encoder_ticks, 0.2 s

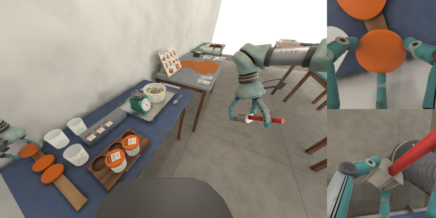R joints 127 40 -132 90 -111 130 46, 445 -369 1048, -36 -31 -88, -55 83 -7, 89, tips 0 -11 147, 68 41 144, -54 42 145. L joints 77 76 -84 54 -119 99 107, 407 694 852, 0 0 -100, -94 35 0, 78, tips 0 47 146, 41 -24 147, -40 -23 146. Torso joints 325. Base. Head 0 40. Camera 111 2 1369, 76 0 -65, 0 -100 0
3498,2504,541,3068,782,3531,2567,89,0,-11,147,68,41,144,-54,42,145,2921,2907,1097,2661,692,3178,3268,78,0,47,146,41,-24,147,-40,-23,146,325,0,0,2048,2048,2504

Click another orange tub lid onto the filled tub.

3498,2504,541,3067,782,3532,2567,75,0,12,133,66,31,146,-48,21,147,3030,2941,1087,2760,597,3314,3236,63,0,30,143,19,-10,141,-18,-11,141,325,0,0,2048,2049,2504
